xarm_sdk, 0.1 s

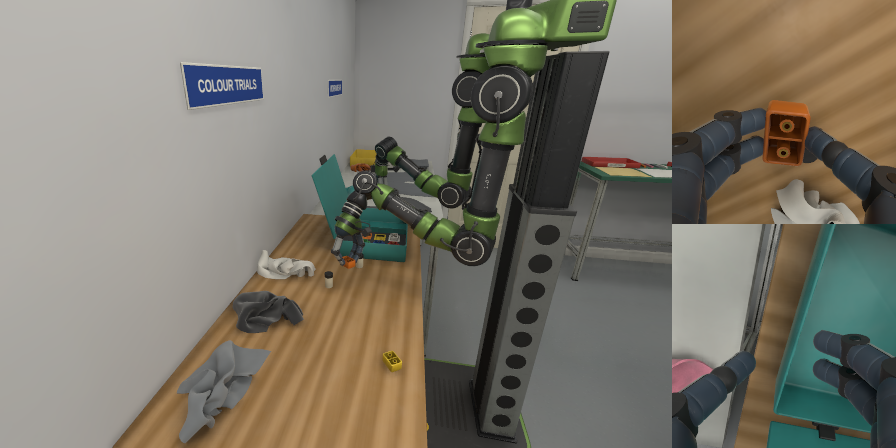R 406 -440 1002, 0 -1 -100, -35 94 -1, 42, tips 0 -30 145, 12 30 147, -12 29 147. L 443 173 974, 0 0 -100, 61 79 0, 25, tips 0 22 145, 12 -19 147, -12 -20 146. Base. Camera 270 1124 1494, 20 -90 -38, -98 -21 0
right.set_servo_cartesian([406.3, -439.9, 1001.7, -179.7, -0.2, -159.3])
right.set_gripper_position(282)
right.move_thumb(0.0, -29.8, 145.3)
right.move_index(11.5, 29.8, 147.0)
right.move_middle(-11.5, 28.6, 146.5)
left.set_servo_cartesian([442.9, 173.2, 974.1, 180.0, -0.2, 142.6])
left.set_gripper_position(168)
left.move_thumb(0.0, 22.3, 144.8)
left.move_index(11.5, -19.4, 146.5)
left.move_middle(-11.5, -20.0, 146.4)
base.move(0.0, 0.0, 0.0)

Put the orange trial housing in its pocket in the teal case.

right.set_gripper_position(285)
right.move_thumb(0.0, -29.5, 145.2)
right.move_index(11.5, 29.8, 146.8)
right.move_middle(-11.5, 28.7, 146.5)
left.set_servo_cartesian([437.1, 113.9, 978.6, 180.4, 0.0, 131.1])
left.set_gripper_position(67)
left.move_thumb(0.0, 9.2, 140.5)
left.move_index(11.5, -9.0, 143.0)
left.move_middle(-11.5, -11.4, 143.6)
base.move(0.0, -0.1, 0.0)
